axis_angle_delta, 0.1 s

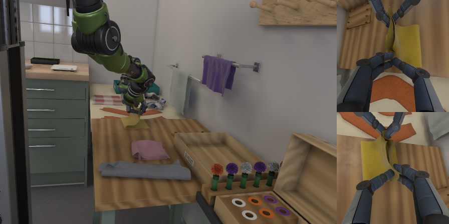R 381 310 82, 32 59 -74, 91 0 40, 0, tips 0 -5 142, 12 7 145, -12 7 145. L 371 411 83, 34 -54 -77, -92 1 -40, 0, tips 0 5 141, 12 -7 144, -12 -7 145. Camera 199 -919 455, 25 93 -28, 97 -23 10

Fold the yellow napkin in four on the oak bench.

right position: 0.0 0.0 -0.2; thumb: 0.0 0.8 -0.4; index: 0.0 -0.9 -0.4; middle: 0.0 -0.9 -0.4
left position: -0.1 0.0 -0.3; thumb: 0.0 -0.8 -0.4; index: 0.0 0.7 -0.3; middle: 0.0 0.8 -0.3
